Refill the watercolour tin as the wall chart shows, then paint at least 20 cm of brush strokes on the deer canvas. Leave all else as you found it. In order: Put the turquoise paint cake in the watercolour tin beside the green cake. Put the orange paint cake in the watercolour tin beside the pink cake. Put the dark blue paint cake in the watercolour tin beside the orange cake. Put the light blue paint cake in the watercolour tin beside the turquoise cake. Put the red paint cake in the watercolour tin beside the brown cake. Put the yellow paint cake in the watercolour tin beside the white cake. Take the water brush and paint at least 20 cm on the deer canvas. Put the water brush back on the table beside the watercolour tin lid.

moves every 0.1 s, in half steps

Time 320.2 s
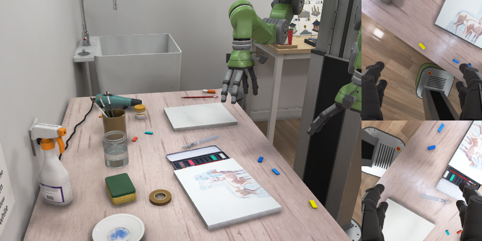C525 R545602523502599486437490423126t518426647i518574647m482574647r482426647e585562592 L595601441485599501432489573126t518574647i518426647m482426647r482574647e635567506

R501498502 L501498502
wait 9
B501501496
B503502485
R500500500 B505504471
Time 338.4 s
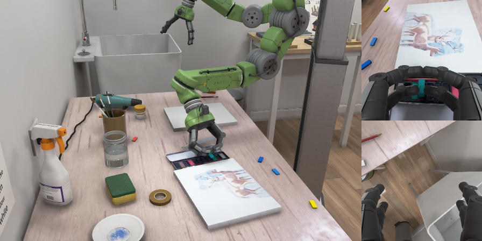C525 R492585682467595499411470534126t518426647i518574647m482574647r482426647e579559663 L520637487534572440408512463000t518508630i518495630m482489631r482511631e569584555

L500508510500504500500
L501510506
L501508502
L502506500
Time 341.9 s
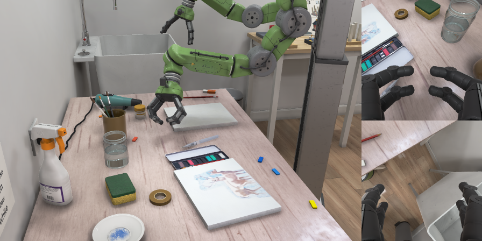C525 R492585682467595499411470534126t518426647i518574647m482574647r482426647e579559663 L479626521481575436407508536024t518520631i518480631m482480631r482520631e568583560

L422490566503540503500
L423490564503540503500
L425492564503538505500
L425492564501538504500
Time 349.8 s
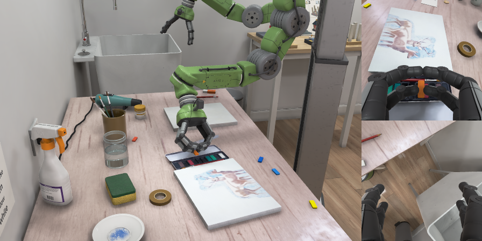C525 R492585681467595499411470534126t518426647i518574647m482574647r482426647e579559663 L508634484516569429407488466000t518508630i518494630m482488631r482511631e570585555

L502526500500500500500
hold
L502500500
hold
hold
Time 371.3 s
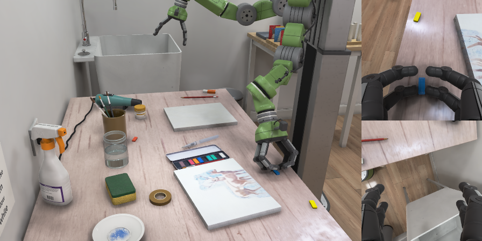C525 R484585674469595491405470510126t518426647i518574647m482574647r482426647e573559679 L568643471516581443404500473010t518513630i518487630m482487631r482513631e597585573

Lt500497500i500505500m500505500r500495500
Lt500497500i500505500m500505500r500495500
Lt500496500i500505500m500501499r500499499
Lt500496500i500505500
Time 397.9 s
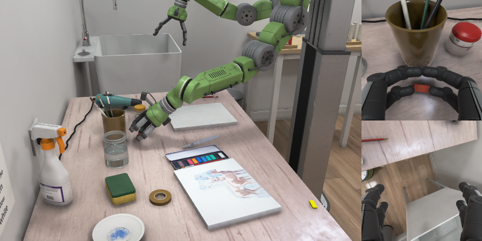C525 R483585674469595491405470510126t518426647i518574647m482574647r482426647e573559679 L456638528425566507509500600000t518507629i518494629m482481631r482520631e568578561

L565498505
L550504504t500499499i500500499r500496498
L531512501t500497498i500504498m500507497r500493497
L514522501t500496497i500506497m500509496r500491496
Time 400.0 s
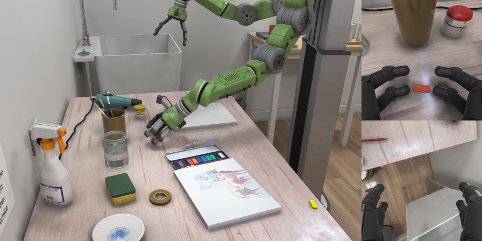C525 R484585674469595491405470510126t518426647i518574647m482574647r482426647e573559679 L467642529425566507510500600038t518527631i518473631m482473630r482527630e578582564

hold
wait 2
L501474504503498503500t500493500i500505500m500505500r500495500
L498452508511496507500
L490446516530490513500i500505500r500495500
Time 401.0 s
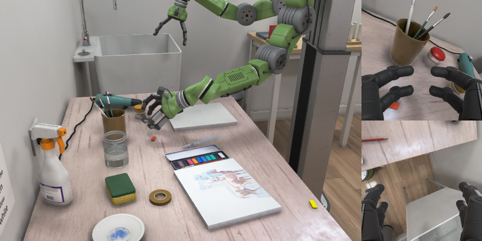C525 R484585674469595491405470510126t518426647i518574647m482574647r482426647e573559679 L462625537413544523498451587026t518522630i518480631m482479630r482521630e580582565

L488458524567488514500t500502500i500501500m500501500r500499500
L489456522567488514500t500498499i500504499m500504499r500497499
L491454520566490516500t500499501i500498501m500499501r500502501
L494454517567492514500
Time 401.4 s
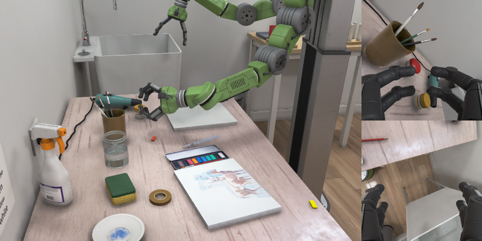C525 R484585674469595491405470510126t518426647i518574647m482574647r482426647e573559679 L459615541407520532500414552023t518521630i518482630m482482630r482519630e579583564

L495452513567492514500
L497452512567494514500
L498454508567496514500
L499452504566498516500
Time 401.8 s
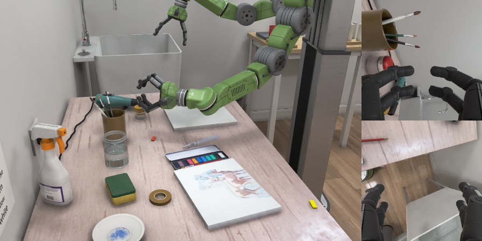C525 R484585674469595491405470510126t518426647i518574647m482574647r482426647e573559679 L458604543405494531508400503024t518521631i518480631m482480630r482520630e579583564

L502454500566498516500
L505456497567500514500
L505454495566502516500
L506456491566502518500
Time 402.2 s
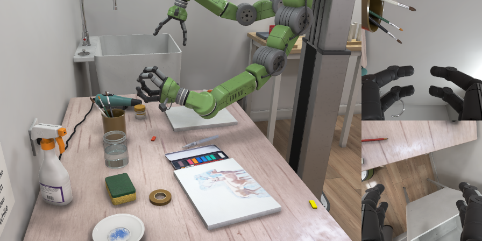C525 R484585674469595491405470510126t518426647i518574647m482574647r482426647e573559679 L459594541408469522519413454024t518521631i518480631m482480630r482520630e578584565

L507460487566504518500
L510462486566504518500
L511466482565506520500
L513468479565506522500
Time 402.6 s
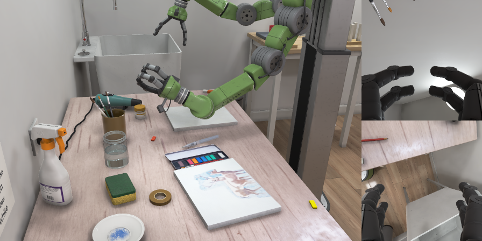C525 R484585674469595491405470510126t518426647i518574647m482574647r482426647e573559679 L461585537414449505526449418024t518520631i518480631m482480630r482520630e577584566

L512470476565506522500
L512476474565508522500
L513478472564508526500
L515484471562506525500
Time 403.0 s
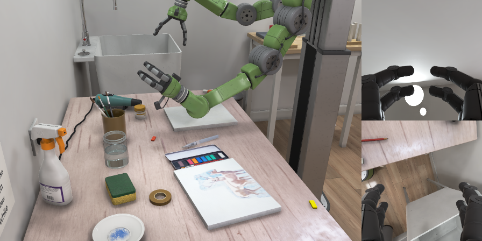C525 R484585674469595491405470510126t518426647i518574647m482574647r482426647e573559679 L463580530424438482525498403024t518520631i518480631m482480630r482520630e575584568

L514490468562506525500
L514494468561508529500
L514496468560506531500e480490507
L514504468562506532500e481490510
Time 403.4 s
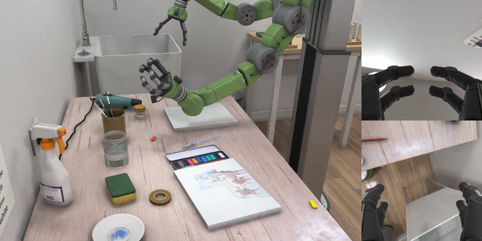C525 R484585674469595491405470510126t518426647i518574647m482574647r482426647e573558679 L466580522436437456514547413025t518520631i518480631m482480630r482520630e572583570

L514508468560506531500e481492510
L513514470560504533500e481492510
L511518472559502535500
L510524474559502535500
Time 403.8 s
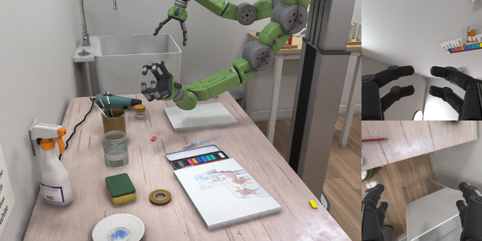C525 R484585674469595491405470510126t518426647i518574647m482574647r482426647e573558679 L469584515449448431494581442025t518520631i518480631m482480630r482520630e568581572

L510526478558500534500
L509530482557498536500
L507534481557496538500
L506538485559496539500
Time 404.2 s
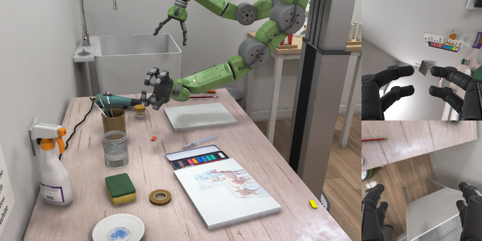C525 R484585674469595491405470510126t518426647i518574647m482574647r482426647e573558679 L471592510462469413469593480025t518520631i518480631m482480630r482520630e564579574

L506540491557494538500
L505542495557490538500
L502542499556490540500
L501544502556488540500
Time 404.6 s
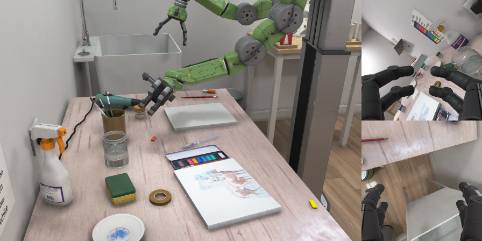C525 R484585674469595491405470510126t518426647i518574647m482574647r482426647e573558679 L472603509473499404442580515025t518520631i518480631m482480630r482520630e561577576

L502546507555484538500
L501546513555482538500
L500546516555482538500
L499546520555480536500
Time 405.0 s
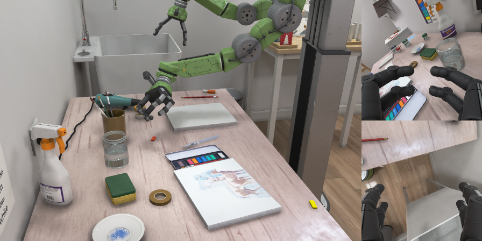C525 R484585674469595491405470510126t518426647i518574647m482574647r482426647e573558679 L471615512482532407419549532025t518520631i518480631m482480630r482520630e558575576

L498544524556478534500
L497544530556476534500
L498544534554474532500
L497542536553474529500
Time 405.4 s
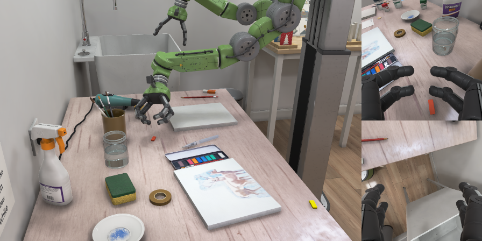C525 R484585674469595491405470510126t518426647i518574647m482574647r482426647e574558679 L471624518486559421406517530025t518520631i518480631m482480630r482520630e555573575

L500542535548476524500
L500542525534482512500
L501536513518490502500
L501522504508498500500
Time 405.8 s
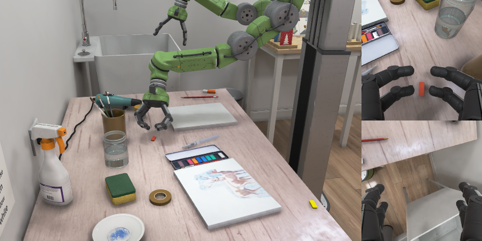C525 R484585674469595491405470510126t518426647i518574647m482574647r482426647e574558679 L470635524489576437402500518025t518520631i518480631m482480630r482520630e553572573

hold
L504498501500500500500
hold
L502500500
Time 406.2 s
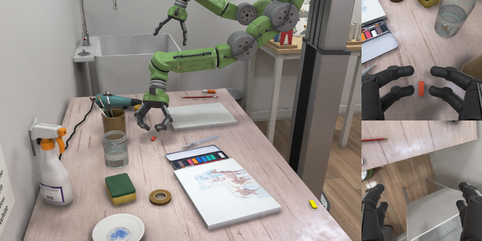C525 R484585674469595491405470510126t518426647i518574647m482574647r482426647e574558679 L470635524488577437402500518025t518520631i518480631m482480630r482520630e553572573

L502514500500502500500
L502528500
L502530500500502500500
L502524500
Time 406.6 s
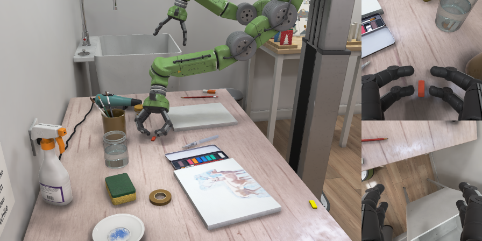C525 R484585674469595491405470510126t518426647i518574647m482574647r482426647e574558679 L470641524488577437402500519025t518520631i518480631m482480630r482520630e552572573

L502514500
hold
hold
hold
Lt500494500i500505500m500505500r500495500
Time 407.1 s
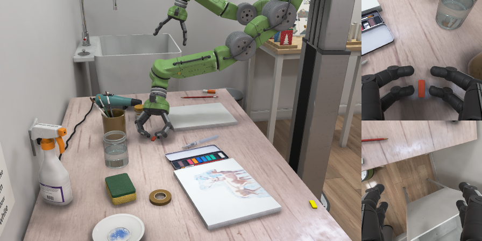C525 R484585674469595491405470510126t518426647i518574647m482574647r482426647e574558679 L470642524488577437402500520024t518520631i518480631m482480630r482520630e552572573

hold
Li500505500
Lt500497500i500505500m500505500r500495500
Lt500497500i500505500m500505500r500495500
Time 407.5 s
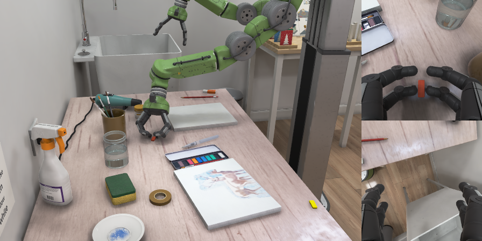C525 R484585674469595491405470510126t518426647i518574647m482574647r482426647e574558679 L470642524488577437402500520012t518514631i518486631m482486630r482514630e552572573

Li500505500r500495500
Lt500496500i500505500m500505500r500495500
Lt500496500i500505500m500505500r500495500
Lt500496500i500505500m500500499r500500499
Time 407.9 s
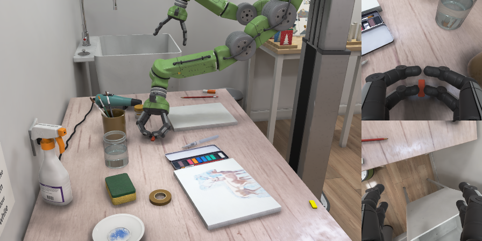C525 R484585674469595491405470510126t518426647i518574647m482574647r482426647e574558679 L470642524488577437402500520002t518510631i518492631m482489632r482511632e552572573

Lt500496500i500505500m500500499r500500499
Lt500495500i500503500
Lt500500499i500502499m500503499r500497499
Lt500500498i500503497m500504498r500496498
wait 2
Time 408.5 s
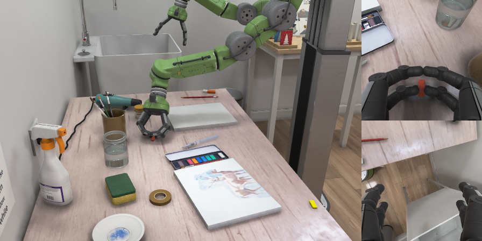C525 R484585674469595491405470510126t518426647i518574647m482574647r482426647e574558679 L470642524488577437402500520000t518508630i518495630m482489631r482512631e552572573

hold
L502474499500494502500i500502499
L508452494499486504500
L524450471497478505500
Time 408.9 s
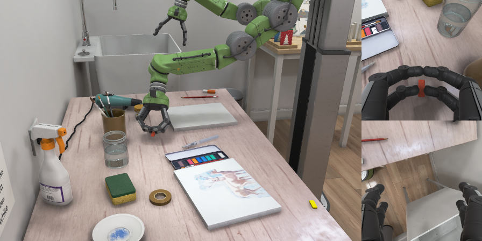C525 R484585674469595491405470510126t518426647i518574647m482574647r482426647e574558679 L471636523490576436401498513000t518508630i518495630m482489631r482512631e552571573

L542458444497472505500
L552468428497472505500
L559482420497472505500
L561492416497472505500
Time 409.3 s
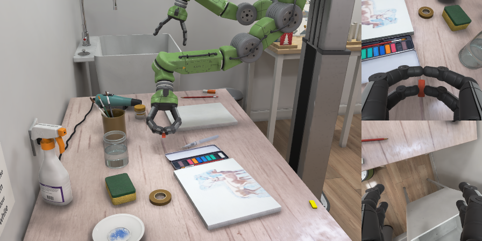C525 R484585674469595491405470510126t518426647i518574647m482574647r482426647e574558679 L481631509500575434400494494000t518508630i518495630m482489631r482512631e556573568

L559496416497470505500
L559504418497470505500
L559508420495474505500
L554512429495476505500
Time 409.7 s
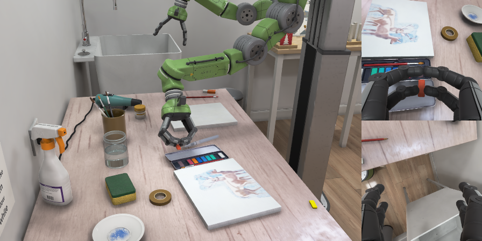C525 R484585674469595491405470510126t518426647i518574647m482574647r482426647e573558679 L496632489512573433405489471000t518508630i518495630m482489631r482512631e558573562

L545516443497478503500
L525524465
L512532486500496502500
L504520499
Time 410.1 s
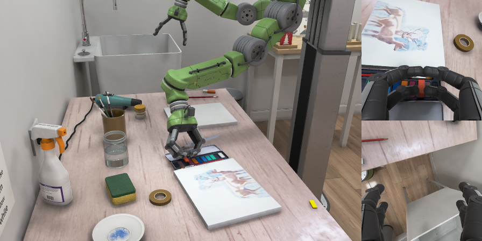C525 R484585674469595491405470510126t518426647i518574647m482574647r482426647e573558679 L501638482516573434408488463000t518508630i518495630m482489631r482512631e558572557

hold
hold
hold
hold
L502502500
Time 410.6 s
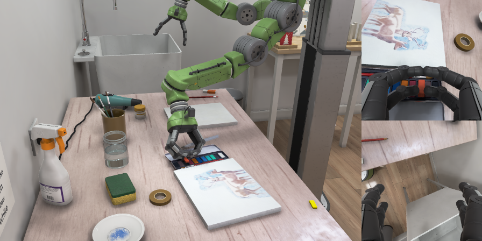C525 R484585674469595491405470510126t518426647i518574647m482574647r482426647e573558679 L501638482516573434408487464000t518508630i518495630m482489631r482512631e558573557

L502508500
L502508500
L501506502
hold
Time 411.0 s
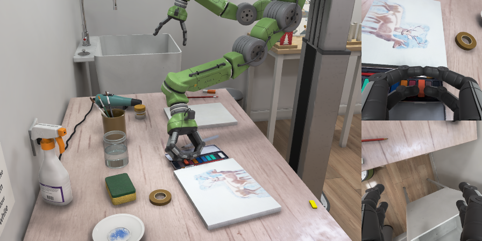C525 R484585674469595491405470510126t518426647i518574647m482574647r482426647e573558679 L501640482516573434408487464000t518508630i518495630m482489631r482512631e557572557

hold
L503498505
L505498505
L505500503
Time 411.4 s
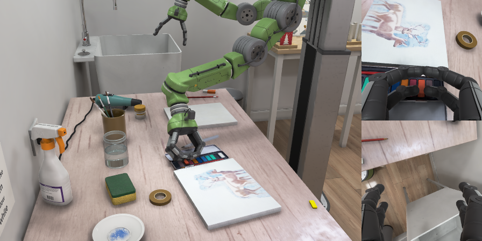C525 R484585674469595491405470510126t518426647i518574647m482574647r482426647e573558679 L501640482516573434408487464000t518508630i518495630m482489631r482512631e558573557

hold
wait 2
Li500501499
Lt500503500i500496500m500500499r500500499
Lt500507501i500490501m500496500r500504500
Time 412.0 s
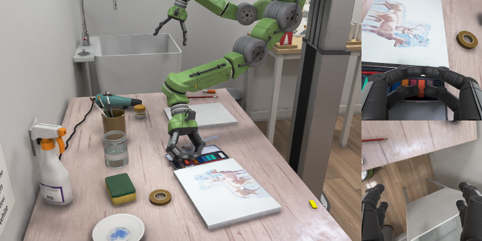C525 R484585674469595491405470510126t518426647i518574647m482574647r482426647e573558679 L501640483516573434408487464000t518510630i518493630m482489630r482512630e558573557

Lt500508501i500489501m500495500r500505500
Lt500505500
Lm500497500
Lm500498500
hold
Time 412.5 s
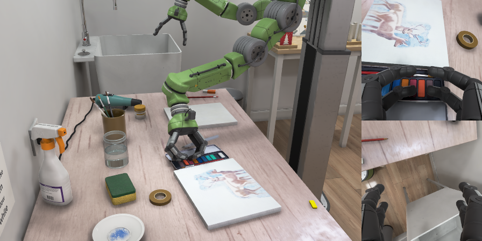C525 R484585674469595491405470510126t518426647i518574647m482574647r482426647e573558679 L501640483516573434408487464017t518516630i518483631m482484630r482516631e558573557

hold
hold
L506474499500502498500t500504500i500497500m500495501r500504500
L516452494500504498500m500494501
L541452475500506498500m500497500r500503500
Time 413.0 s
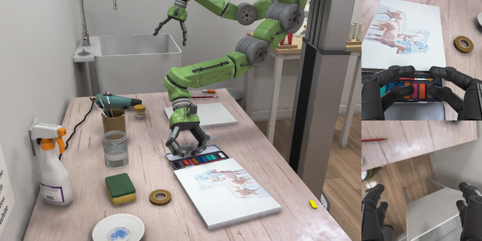C525 R483585674469595491405470510126t518426647i518574647m482574647r482426647e573558679 L503635482515573434407488465022t518519630i518482631m482480631r482519631e560574558

L572468456501506496500
L589476445501506496500
L594482443501508496500
L594486443501508496500
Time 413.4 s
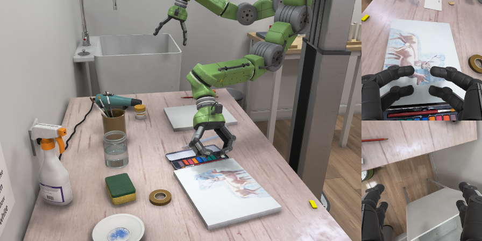C525 R484585674469595491405470510126t518426647i518574647m482574647r482426647e573558679 L520630471513574434405491470024t518520630i518481631m482479631r482520631e573578558

L592486442501506496500
L592488442501506496500
L594490443501506496500
L594494443501506496500
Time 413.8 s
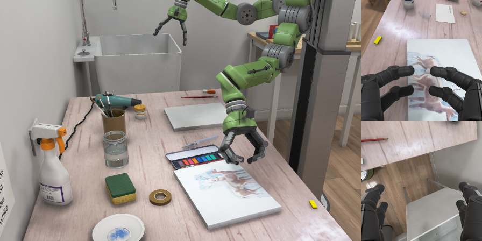C525 R484585674469595491405470510126t518426647i518574647m482574647r482426647e573558679 L543628456512575435403494476024t518520630i518481631m482479631r482520631e583580558

L594498443501506496500
L595500441501508496500
L595502441501508496500
L594502443501506496500
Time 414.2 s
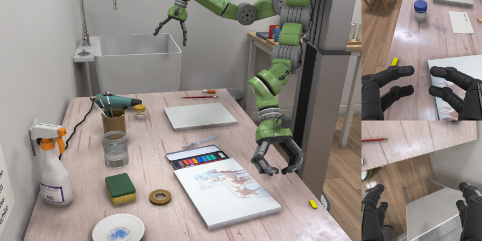C525 R484585674469595491405470510126t518426647i518574647m482574647r482426647e573558679 L564629443510576435402497481024t518520630i518481631m482479631r482520631e589580554

L592504444501506496500
L589508447501506496500
L580510451500506498500
L553522470500504498500
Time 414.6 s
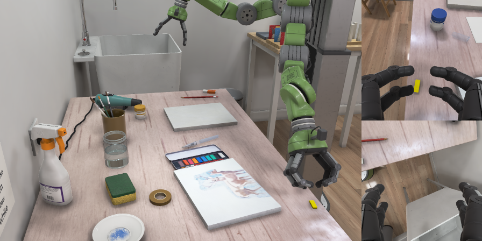C525 R484585674469595491405470510126t518426647i518574647m482574647r482426647e573558679 L582631431509576436401500486024t518520630i518480631m482479631r482520631e593578547

L524530487
L508522500
hold
hold
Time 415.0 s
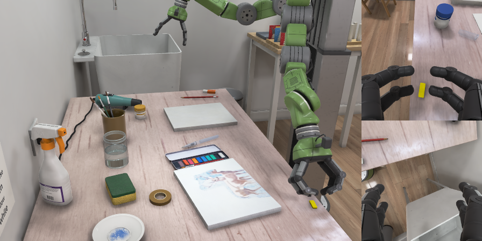C525 R484585674469595491405470510126t518426647i518574647m482574647r482426647e573558679 L583635431509576436401500486024t518520630i518480631m482479631r482520631e594578546

hold
L500514502
L499530504
L499532504
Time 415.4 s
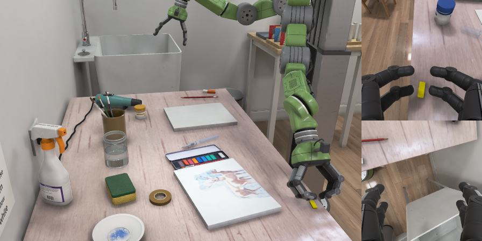C525 R484585674469595491405470510126t518426647i518574647m482574647r482426647e573558679 L583639431509576436401500486024t518520630i518480631m482479631r482520631e594579546

L501524504
L501512502
hold
hold
hold
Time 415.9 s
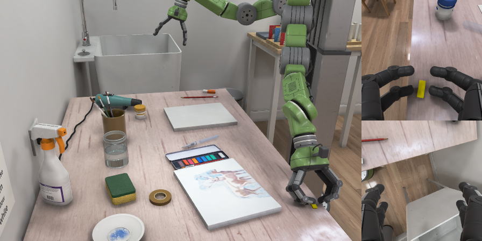C525 R484585674469595491405470510126t518426647i518574647m482574647r482426647e573558679 L583642431509576436401500486024t518520630i518480631m482479631r482520631e594579545

Lt500493500i500505500m500505500r500495500
hold
Li500505500m500505500r500495500
Lt500497500i500506500m500505500r500495500
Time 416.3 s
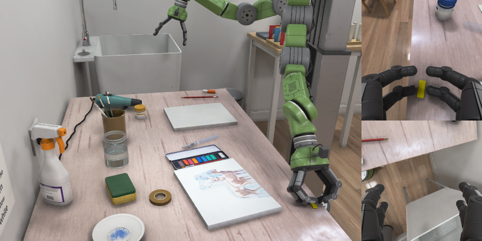C525 R484585674469595491405470510126t518426647i518574647m482574647r482426647e573558679 L583642431509576436401500486012t518513630i518485631m482484631r482515631e594579545

Li500505500m500505500r500495500
Lt500498500i500506500m500505500r500495500
Lt500497500i500506500m500505500r500495500
Lt500496500i500506500m500505500r500495500
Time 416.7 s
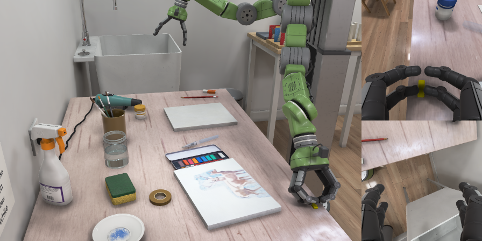C525 R484585674469595491405470510126t518426647i518574647m482574647r482426647e573558679 L583642431509576436401500486003t518511631i518492631m482489631r482511632e594579545

Lt500496500m500500499r500500499
Lt500496500i500503499m500500499
Lt500496500
Lt500500499i500503498m500503499r500496498
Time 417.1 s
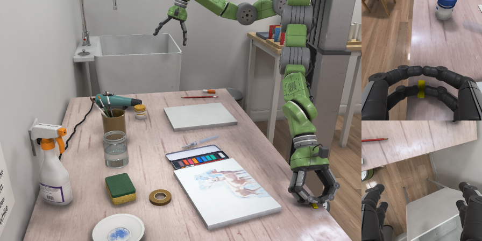C525 R484585674469595491405470510126t518426647i518574647m482574647r482426647e573558679 L583642431509576436401500486000t518507631i518494631m482488631r482511631e594579545

Lt500500498i500504497m500505498r500495498
hold
Lr500495498
hold
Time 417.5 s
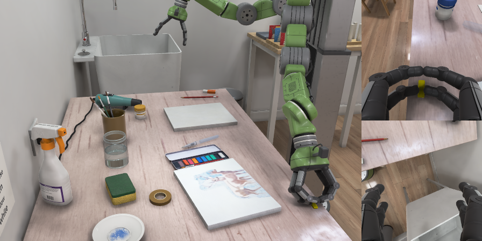C525 R484585674469595491405470510126t518426647i518574647m482574647r482426647e573558679 L583642431509576436401500486000t518508630i518495630m482488631r482511631e594579545

hold
hold
L501476502500498500500
L496454507499496498500
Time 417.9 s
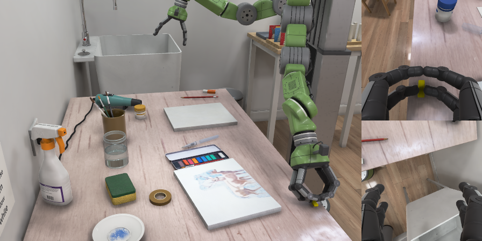C525 R484585674469595491405470510126t518426647i518574647m482574647r482426647e573558679 L583639431510576436401500485000t518508630i518495630m482488631r482511631e594579546

L477450527499494498500
L457460549501492496500
L443472564499492496500
L434482570499492496500
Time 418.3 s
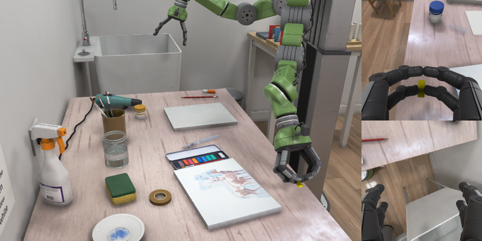C525 R484585674469595491405470510126t518426647i518574647m482574647r482426647e573558679 L574632440515575436402503481000t518508630i518495630m482488631r482511631e592580553

L433488574499492496500
L433488574499490496500
L433492574501490496500
L433496574501492496500
